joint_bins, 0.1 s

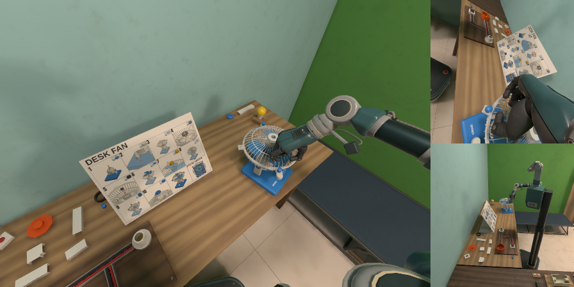R joints 57 83 -65 103 119 -67 -71, 423 -311 240, 1 0 -100, 14 99 0, 17, tips 17 24 107, 17 69 108, 7 44 74, -10 41 66, -22 40 59. Torso joints 804. Base. Camera 129 -21 723, 65 -12 -75, -19 -98 0

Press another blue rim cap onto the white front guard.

128 128 128 128 128 128 128 47 128 128 128 128 128 128 128 128 128 128 128 128 128 128 128 128 128 128 128
